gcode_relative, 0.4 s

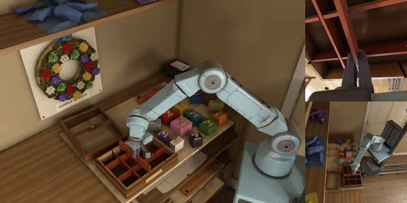R 620 208 96, 7 7 -99, -43 -90 -9, 4. Camera 243 956 1015, 29 -74 -60, -93 -37 0

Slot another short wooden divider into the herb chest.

G91 G1 X1.8 Y-0.5 Z-4.4 A-1.3 B1.3 C-0.9 S0.0
